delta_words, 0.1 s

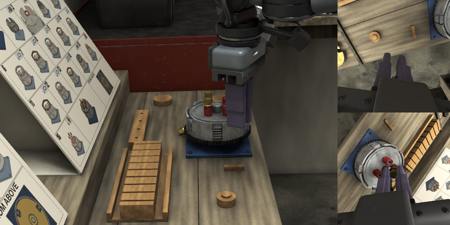R 106 334 920, -42 80 -42, -46 -59 -67, 12. L 96 339 755, 0 100 0, 50 0 87, 14. Base. Camera 468, -2 40 92, 100 5 0

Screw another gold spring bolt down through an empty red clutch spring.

R left 3 down 1 away 4 tipaway 7 ccw 1 tipright 6 close 12 L left 1 down 7 near 23 ccw 9 open 3 B500500500
